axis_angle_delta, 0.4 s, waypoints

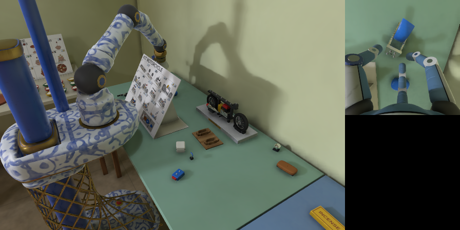R 541 396 67, 12 25 -96, 91 -42 1, 45, tips 0 -56 147, 16 9 147, -16 9 147. Base. Camera -48 -833 674, 40 74 -54, 87 -49 -3

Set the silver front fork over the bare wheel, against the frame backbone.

position: -0.2 -0.1 -4.1; rotation: 0.74 0.67 0.00 0.7; gripper: 4.5; thumb: 0.0 0.0 0.1; index: 0.0 0.0 0.0; middle: 0.0 0.0 0.0
base: 0.0 0.0 0.0
